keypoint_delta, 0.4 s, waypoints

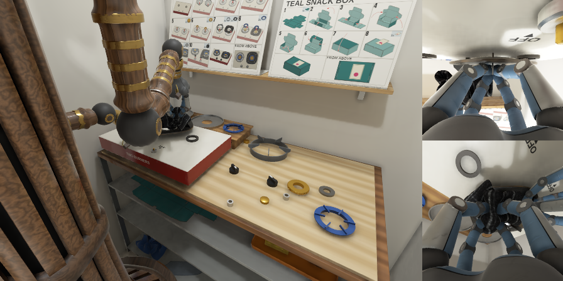R -165 350 936, -6 98 19, -86 -15 50, 18, tips 0 -20 175, 18 2 175, -6 18 176, -22 -4 177. L -275 418 939, 42 52 74, -79 61 3, 1, tips 0 12 174, 9 -1 179, -1 -9 178, -9 2 179. Base. Camera 1362, -1 47 88, 100 1 0

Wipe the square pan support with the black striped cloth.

R542498462485495523510498507t500531477i457498462m506454459r548504460 L499503500502499500495505500t500473478i449500448m502549449r551498448 B500500500
